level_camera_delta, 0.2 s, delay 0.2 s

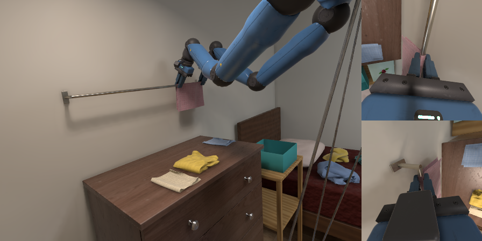R 131 4 1302, -40 83 40, 58 56 -58, 14. L -12 4 1159, -40 82 40, -58 -57 58, 14. Base. Camera 558, -2 18 98, 100 10 0

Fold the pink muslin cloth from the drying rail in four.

R501496499501500500497 L501496499500500500497 B500500500
